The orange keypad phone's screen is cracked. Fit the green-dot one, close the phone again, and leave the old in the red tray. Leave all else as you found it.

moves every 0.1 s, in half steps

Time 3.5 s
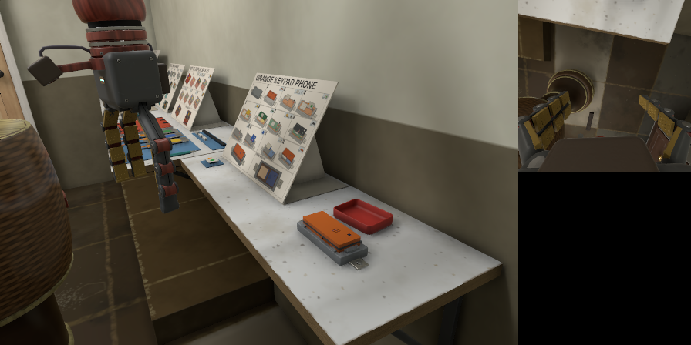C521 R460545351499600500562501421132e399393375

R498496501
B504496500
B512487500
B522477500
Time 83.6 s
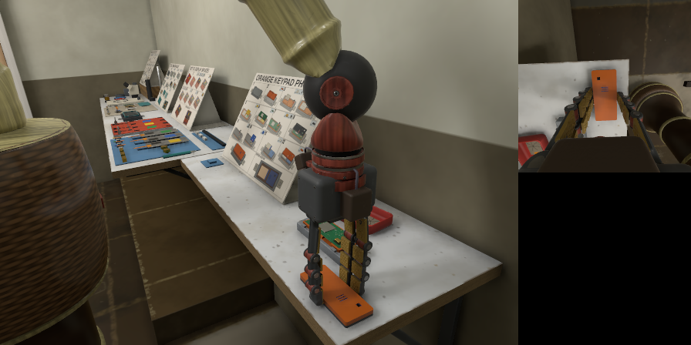C521 R522583347500600500410500456048e458432366

hold
hold
hold
hold
R498496501500500500490
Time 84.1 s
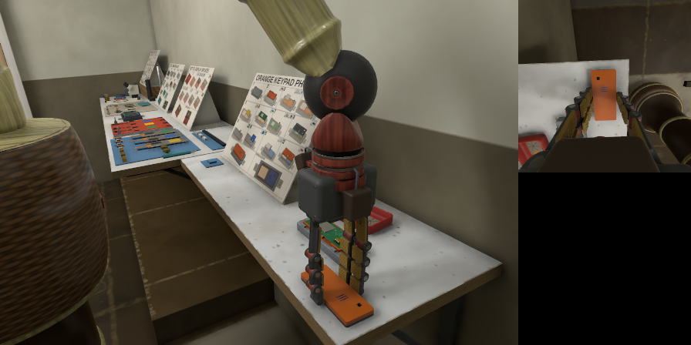C521 R522583347500600500410500456047e458432366

R498488501
R498478501
R498464501
R498456505
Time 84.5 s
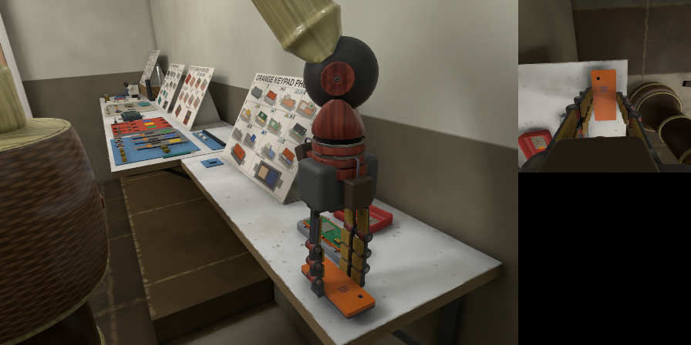C521 R523578347500600500410500456047e457429367

R502454533
R508460567
R511474594
R512488604
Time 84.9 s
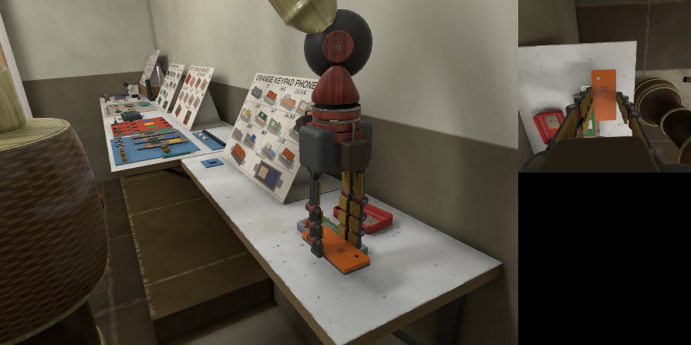C521 R525571362500600499410500456047e455424374

R512498604
R512498598
R508504574
R504508545
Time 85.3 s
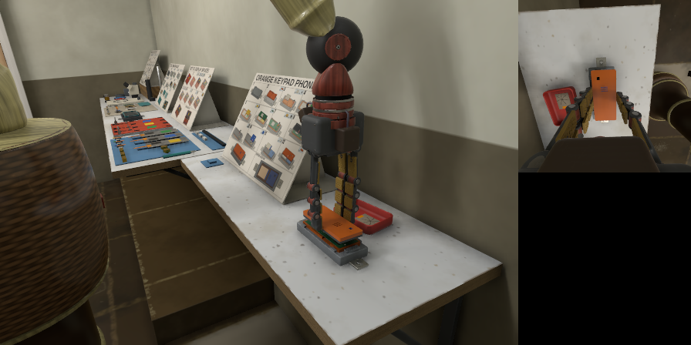C521 R527573380500600499410499456047e457424385

R499508520
hold
hold
hold
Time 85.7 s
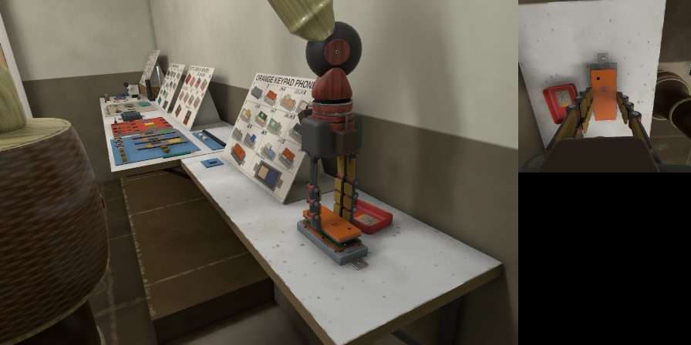C521 R527574382500600500410500456047e458425386

hold
R498500501
R498504501
R496506501502498499500
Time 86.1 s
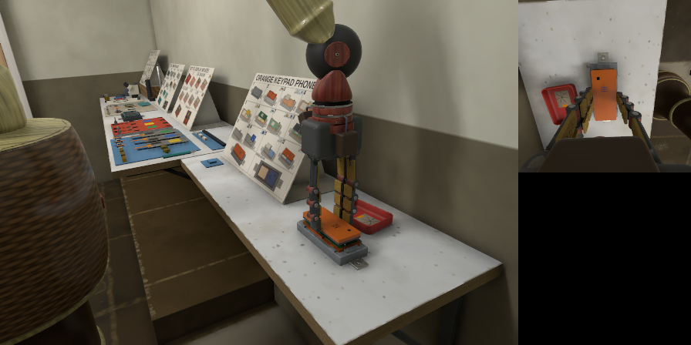C521 R527575382500600500410500456047e458426386

R496506501
R497506499
R497506499
R496506501
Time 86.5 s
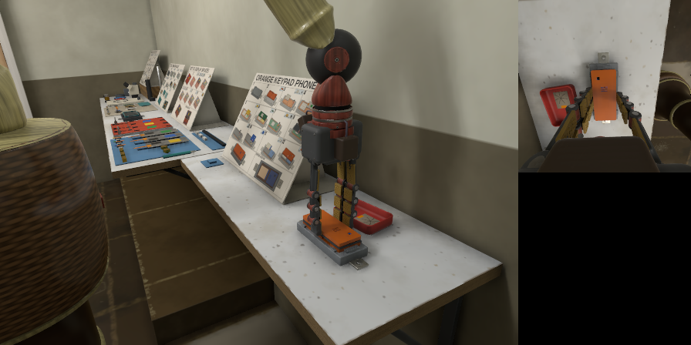C521 R527576382500600500410500456047e459427386

R496512501
R496518501500500500500
R496522501
R496522501
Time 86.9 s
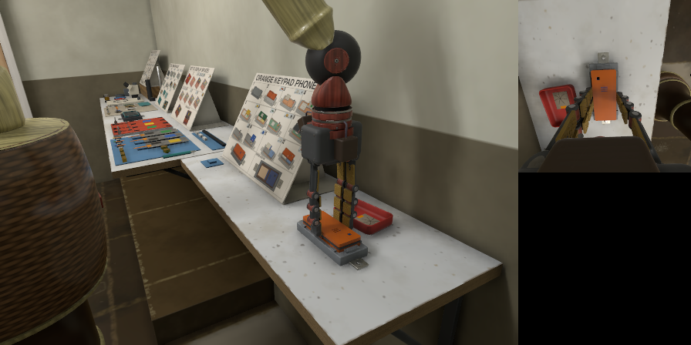C521 R527577382500600500410500456047e460428386

hold
R496512501
R496504501
R496498501
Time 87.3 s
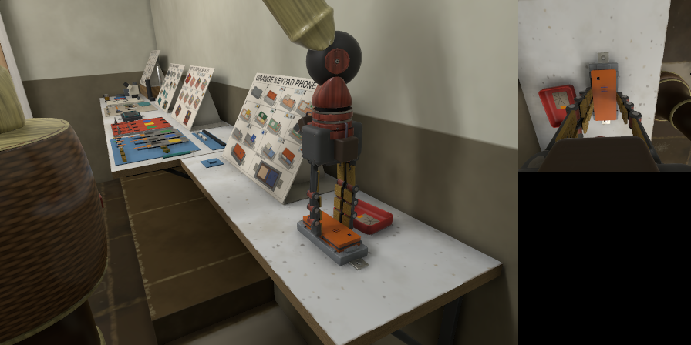C521 R527577382500600500410500456047e459428386

R496492501
R496490501
hold
hold
hold
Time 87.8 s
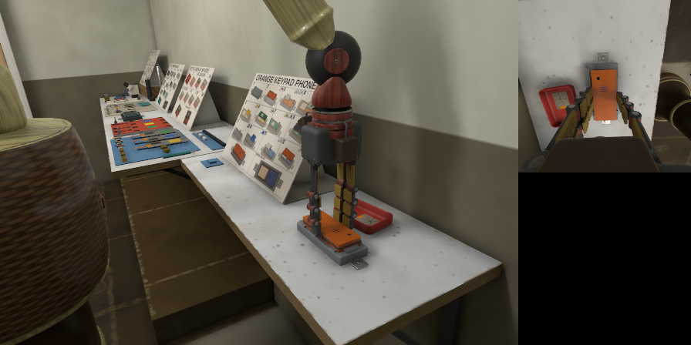C521 R527577382500600500410500456047e459427386

hold
R496492501
R496494501500500500510
R496496501500500500509
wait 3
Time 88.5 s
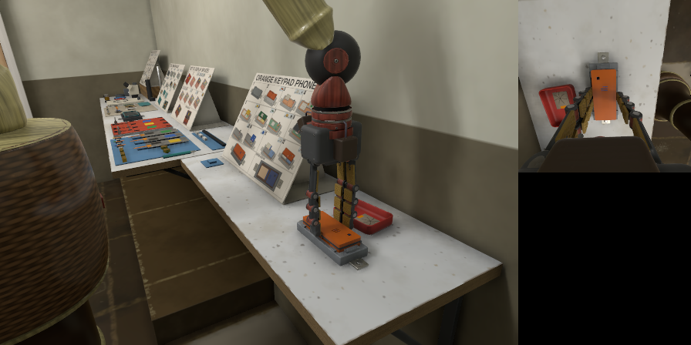C521 R527577382500600500410500456052e459427386

hold
R498496501
R497486499
R497476499500500500524
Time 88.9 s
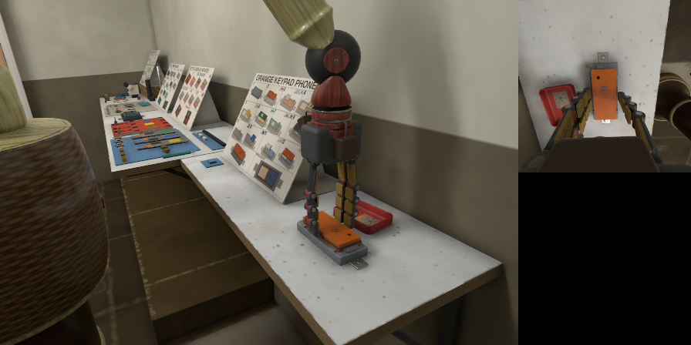C521 R527576382500600500410500456056e459426386

R494464496
R491454488
R489434481
R485420478
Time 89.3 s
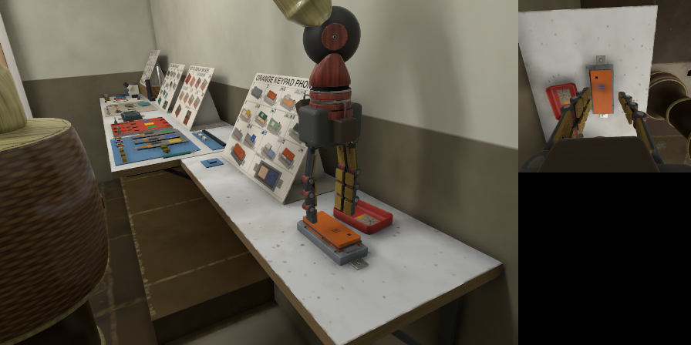C521 R526567379500600500410500455062e454420385

R486426479
R491446486
R495472493
hold
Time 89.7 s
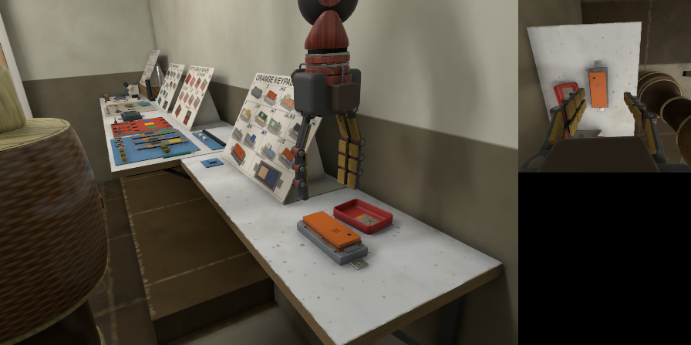C521 R524555376500600500410500455080e449413384

hold
R496496499
R496494499
hold
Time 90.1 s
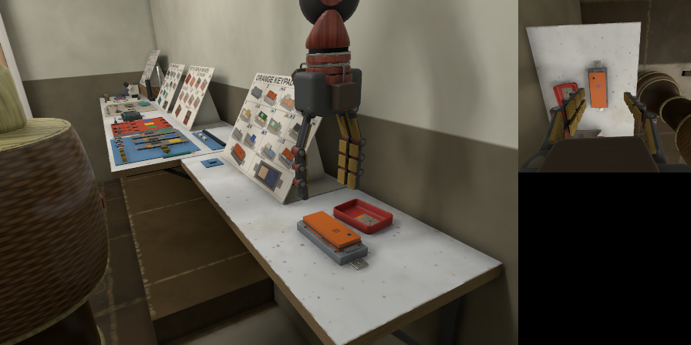C521 R524555376500600500410500456080e449413384

hold
hold
hold
hold
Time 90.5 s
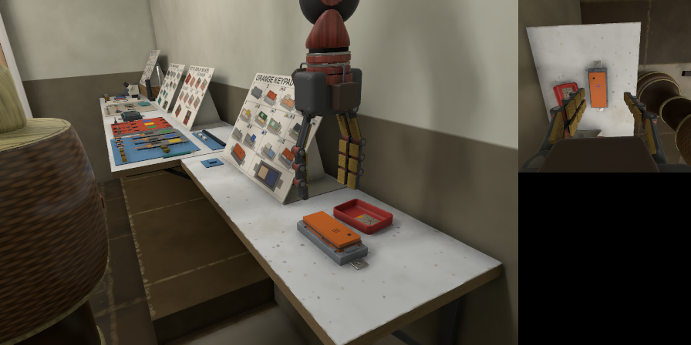C521 R524555376500600500410500456080e449413384

hold
hold
hold
hold
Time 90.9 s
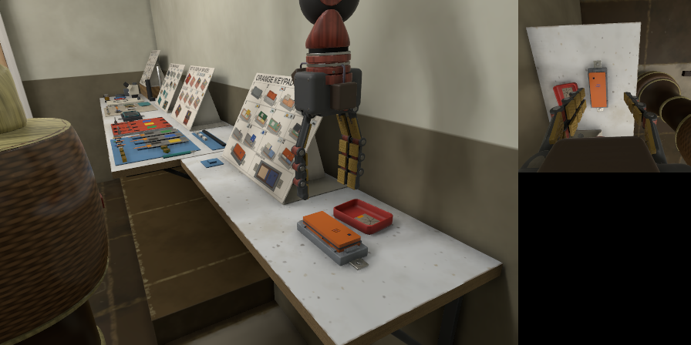C521 R524555376500600500410500456080e449413384

done
